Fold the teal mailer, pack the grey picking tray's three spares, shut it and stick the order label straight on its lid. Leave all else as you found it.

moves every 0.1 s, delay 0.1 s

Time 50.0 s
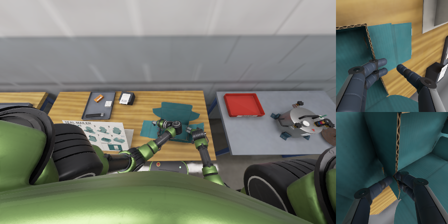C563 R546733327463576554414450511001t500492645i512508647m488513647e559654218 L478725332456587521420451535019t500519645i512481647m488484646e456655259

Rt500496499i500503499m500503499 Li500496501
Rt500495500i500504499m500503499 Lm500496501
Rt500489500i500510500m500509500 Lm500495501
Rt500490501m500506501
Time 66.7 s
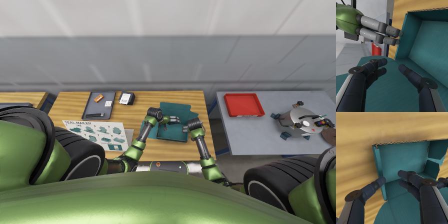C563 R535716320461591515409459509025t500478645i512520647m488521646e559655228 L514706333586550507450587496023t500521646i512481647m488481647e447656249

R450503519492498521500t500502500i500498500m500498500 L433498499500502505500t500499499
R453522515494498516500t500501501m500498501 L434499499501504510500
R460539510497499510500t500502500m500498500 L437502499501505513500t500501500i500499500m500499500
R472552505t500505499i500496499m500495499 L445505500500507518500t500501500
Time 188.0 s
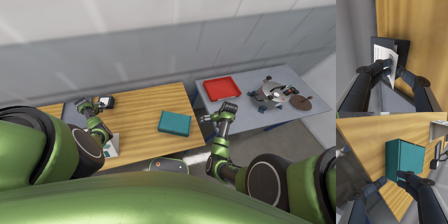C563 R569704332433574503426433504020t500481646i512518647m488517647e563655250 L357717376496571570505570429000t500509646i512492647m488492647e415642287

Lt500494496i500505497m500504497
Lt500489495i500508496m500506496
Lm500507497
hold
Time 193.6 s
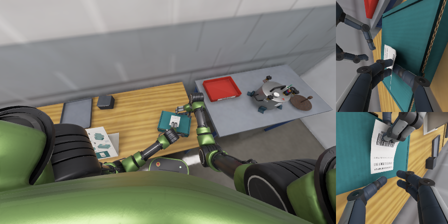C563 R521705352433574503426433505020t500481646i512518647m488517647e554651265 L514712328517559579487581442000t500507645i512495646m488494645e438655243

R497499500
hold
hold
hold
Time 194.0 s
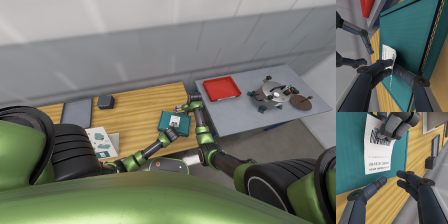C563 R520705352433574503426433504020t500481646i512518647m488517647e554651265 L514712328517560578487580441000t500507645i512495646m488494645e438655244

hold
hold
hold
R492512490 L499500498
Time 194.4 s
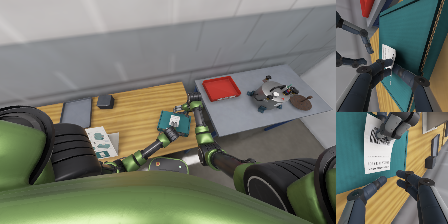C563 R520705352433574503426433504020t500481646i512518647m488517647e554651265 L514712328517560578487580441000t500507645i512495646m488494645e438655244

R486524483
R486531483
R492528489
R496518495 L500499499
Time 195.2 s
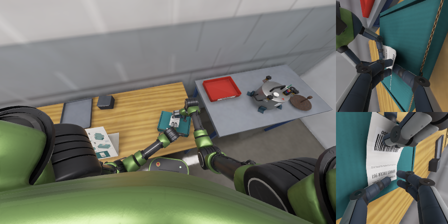C563 R516714349433574504426433504011t500490642i512518647m488517647e553652263 L514712328517560578487580441000t500507645i512494646m488494645e438655244

Rt500485505
Rt500483506 L500499500t500496498i500504498m500503498
Rt500481506 L500498501t500499500i500501500m500501500
Rt500480506 L500497502t500502500i500498500m500498500
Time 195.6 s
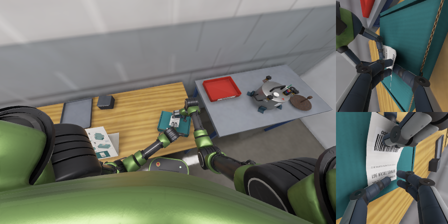C563 R516714349433574504426433504012t500489643i512518647m488517647e553652263 L514712329517560578487580441000t500508645i512494646m488494645e438655244

Rt500479506 L500496503t500503500i500497500m500497500
Rt500477506 L500496502t500501500i500499500m500499500
Rt500476506 L500496501t500502500i500498500m500498500
Rt500475506 L499497500t500509500i500491500m500492500
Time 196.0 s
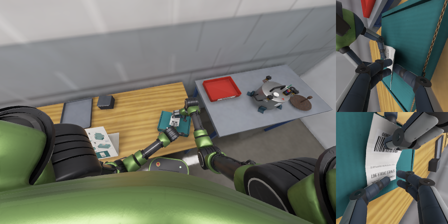C563 R516714349433574504426433504013t500487643i512518647m488517647e553652263 L514710329517560578487580441001t500510645i512492646m488492646e439655245

Rt500474506 L499497499t500513500i500489500m500490501
Rt500473506 Lt500512500m500491501
Rt500471506 L499498497t500508500
Rt500470505
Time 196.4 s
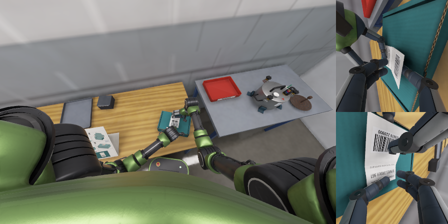C563 R516714349433574504426433504014t500486644i512518647m488517647e553652263 L514710329517560578487580441024t500524646i512482646m488483646e438655245

Rt500469505 L499499496
Rt500468505 L498499495t500500499m500499500
Rt500468505 Lt500499499
Rt500467505 L498500495t500498499
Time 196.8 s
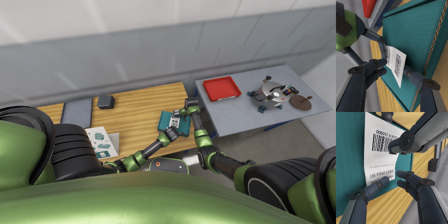C563 R516713349433574504426433504015t500485644i512518647m488517647e553652263 L514710329517560578487580442027t500525646i512481646m488481646e438655244

Rt500466505 Lt500497499
Rt500465504 L499499495t500496499
L499499495
Rt500464504 L499499495t500497499
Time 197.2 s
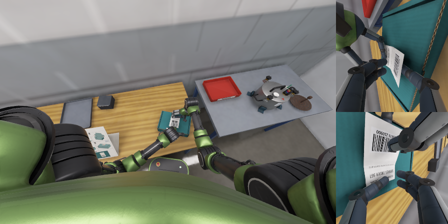C563 R516713349433574504426433504016t500484644i512518647m488517647e554652263 L514710328517560578487580442024t500522645i512481646m488481646e438655244

Rt500464504 L499500494
L498500493t500497499
L498499492t500497500
L497499489
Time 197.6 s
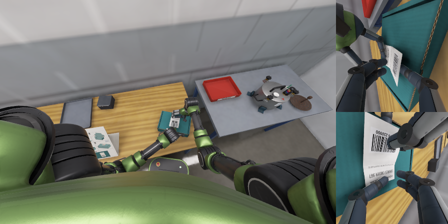C563 R516713349433574504426433504017t500484644i512518647m488517647e554652263 L514710327517560578487580442022t500520646i512481646m488481646e437655244

L496499484
L496500483
L496499484
L499499494t500501499
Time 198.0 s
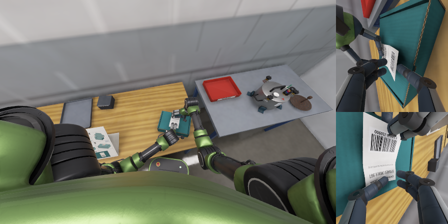C562 R516713349433574504426433504017t500483645i512518647m488517647e554652264 L513709323517560578487580441020t500518645i512481646m488481646e434654243

Lt500502500
R501511498
hold
hold
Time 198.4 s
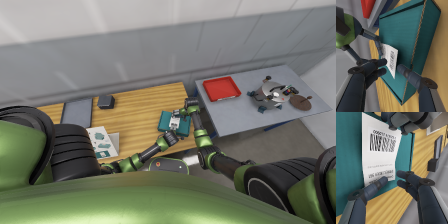C562 R516713349433574504426433504018t500483645i512518647m488517647e554652263 L513709323517560578487580441022t500520645i512481646m488481646e434654243

hold
L501501502
hold
hold
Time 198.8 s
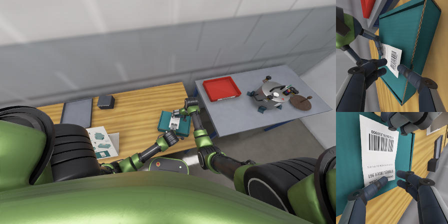C562 R516713349433574504426433504018t500483645i512518647m488517647e554652263 L513710323517560578487580441022t500520645i512481646m488481646e434654243

L501501502
hold
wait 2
R502509498t500488503i500499500m500499500 L480498503497500500500t500499500m500501500
R503508498t500501500i500495499m500495499 L461495506494500501500t500495498i500503499m500504499
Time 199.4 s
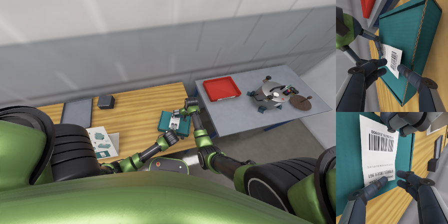C562 R516713349433574504426433504017t500483645i512518647m488517647e554652263 L512709323517561578487579441022t500520645i512481646m488481646e434654242

R503505498t500510496i500490496m500490496 L449495511489500502500t500498500i500501500m500501500
R502501498t500516493i500484494m500484494 L451497515484500503500t500493498i500505499m500505499
Rt500515493i500485494m500485494 L456503517481500504500t500501501i500499501m500500501
R501497499t500511495 L462509517481500504500t500494498i500505499m500506499
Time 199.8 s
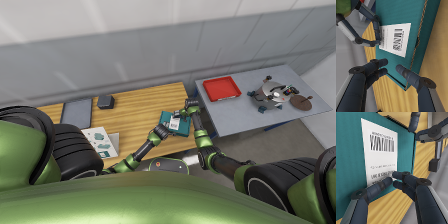C563 R517714348433574503426433505000t500497639i512505642m488505642e554652262 L495709327515573567484568429013t500515644i512484646m488485646e435654235

Rt500504499i500495499m500495499 L475518513487500503500t500501502i500501501m500500501
R501499498t500488507i500509505m500509505 L487523510492500502500t500496499i500503499m500503499
R499500491m500509504 L495519505t500503502i500499501m500498501
R497501482 Lt500502501
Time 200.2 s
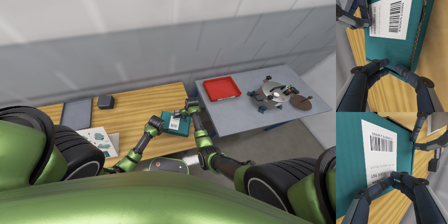C563 R517714347433574503426433504002t500490644i512510646m488509646e554653261 L489715331514581557482559421007t500510643i512486646m488487646e441655238

R495502475 Lt500507503i500499501
R494502472i500501500 Lt500509503
R493503471t500497501 Lt500511504
R493503470t500496501 Lt500512505
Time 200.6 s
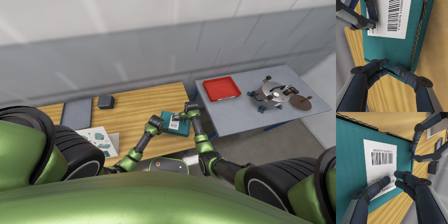C563 R515714340433574504426433504007t500488645i512513647m488513646e554654254 L489715331513581557482558421007t500509643i512485647m488485647e441655239

R493503468 Lt500514505
R494504467t500495501 Lt500515505
R499503469t500495502 Lt500516505
R506503473t500494502 Lt500517506
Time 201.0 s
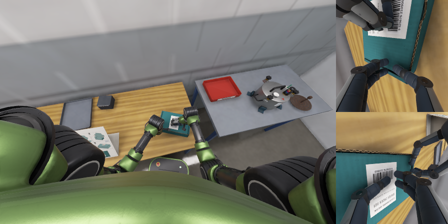C563 R513714330433574504426433504007t500489644i512513647m488513646e556656244 L489715331513581557482559421008t500510643i512485647m488485647e441655239

R516503486 Lt500518506
R523502500t500493502 Lt500519506
R522502519t500492503 Lt500520505
R518501534 Lt500521505
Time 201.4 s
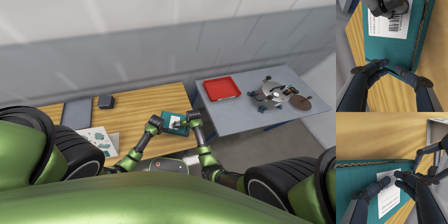C562 R519714328433574504426433504007t500489644i512513647m488513646e557656242 L489715332513581557483559421009t500511644i512485647m488485647e441655240

R514501543t500491503 Lt500522505
R511501547t500490503 Lt500522505
R507501546 Lt500523505
R501501543t500489504 Lt500524505
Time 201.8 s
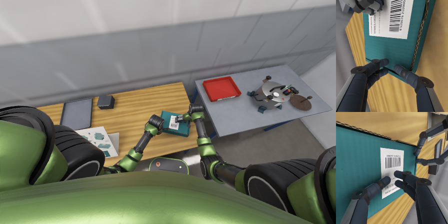C563 R523714342433574503426433504007t500489644i512513647m488513646e556654256 L489715332513581558483559421011t500513644i512485647m488485647e441655240

R487502535
R472502524t500488504 Lt500525506
R463503510
R461504497t500488503 Lt500526506
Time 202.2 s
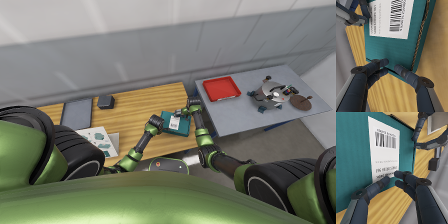C563 R516713351433574503426433504009t500487645i512513647m488513646e553652265 L488714332513581558483559421011t500513645i512485647m488485647e441655240

R469505480 Lt500526505
R477506466t500489503 Lt500527505
R484506455
R488506451 Lt500528505
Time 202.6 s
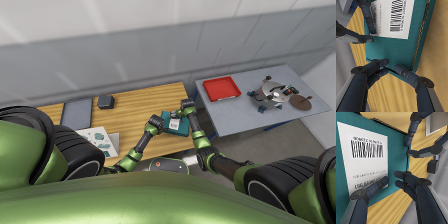C563 R508713343433574504426433504009t500486645i512513647m488513646e552653258 L489714332513581557483559421012t500514645i512485647m488485647e441655240

R490506452
R491506457t500489504 Lt500528505
R494506470 Lt500529505
R497505482
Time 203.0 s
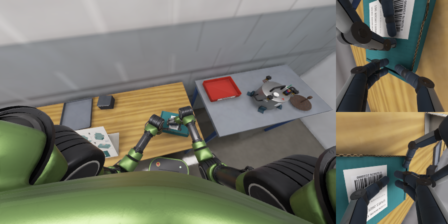C563 R505714330433574504426433504009t500486646i512513647m488513646e555655247 L489714332513581558483559421012t500514645i512485647m488485647e441655240

R498505492
Lt500530505
Rt500488503
hold
Lt500530505
Lt500531505
R499502498 L499506498
R499497498t500488503 L499500498
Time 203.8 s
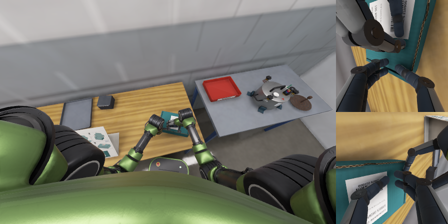C563 R505714329433574504426433504009t500486646i512513647m488513646e555656245 L489714332513581558483559421013t500515645i512485647m488485647e441655240

R499491498 L499494497
R500487498 L499489496
R506477498500501500500t500491501i500502500m500502500 L496480494t500527502i500498500m500498500
R515462499500502499500t500498499 L491468494t500520500
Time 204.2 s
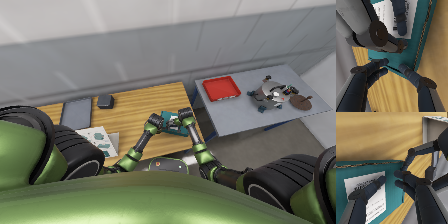C563 R505711327433574503426433504019t500476648i512513647m488513646e555656244 L489711331513581557482559421028t500530649i512485647m488485647e441655239

R528455499500503498500t500502498i500506500m500506500 L481461492t500515498i500492500m500492500
R542458499500505496500t500505498 L469462490t500490498
R553467498499506495500t500499498i500509500m500509500 L459469487t500510497i500493499m500493499
R558474498499508494500 L454475485t500510497i500492500m500492500
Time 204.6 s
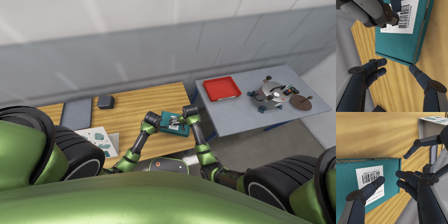C563 R515697327435576506424435507023t500477646i512518647m488518646e557656241 L482699329513581557482558421047t500542648i512478647m488478647e440654233

R560478499499508494500t500495499i500508500m500508500 L460481486t500504498
R561480499499508493500t500494500i500507500m500507500 L475489491t500492498
R551484499499507494500 L489495496501499501500t500490499
R532490499 Lt500489500
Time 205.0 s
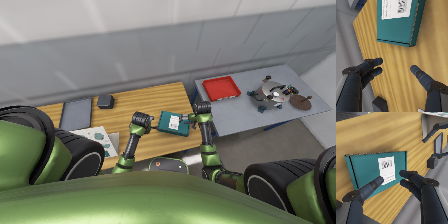C563 R535690328441580511421440515038t500472645i512527647m488527646e558656241 L470693326514581557482558421057t500546645i512472647m488472647e441652227

Lt500488500
L500500499t500488500
Lt500492499i500506499m500506499
R500500499 Lt500498500i500499500m500499500
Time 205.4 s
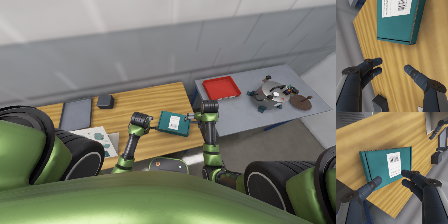C563 R540688327444582512420442518041t500470645i512529647m488529646e557656241 L469693325513581557483559421044t500533645i512472647m488472647e440652226

Lt500498500
Lm500497500
R500501499 L500500498
R500501499
R500501499 L499499498
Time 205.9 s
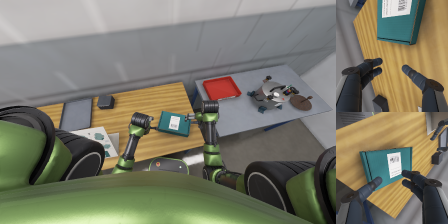C563 R540688328444582512420442518041t500470645i512529647m488529646e557656241 L469693325512581557483559421042t500530645i512471647m488471647e440652226

hold
hold
hold
hold
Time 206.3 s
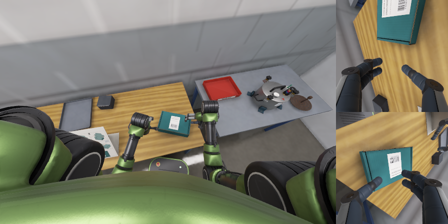C563 R540689328444582512420442518041t500470645i512529647m488529646e558656241 L469693325512581557483559421042t500530645i512471647m488471646e440652226

hold
hold
hold
hold
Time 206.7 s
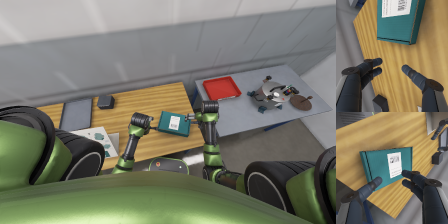C563 R540689328444582512420442518041t500470645i512529647m488529646e557656241 L469693325512581557483559421042t500530645i512471647m488471646e440652226

hold
hold
hold
hold
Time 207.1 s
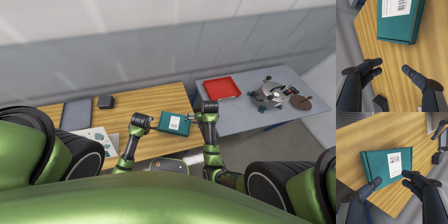C563 R540689328444582512420442518041t500470645i512529647m488529646e557656241 L469693325512581557483559421042t500530645i512471647m488471646e440652226

done
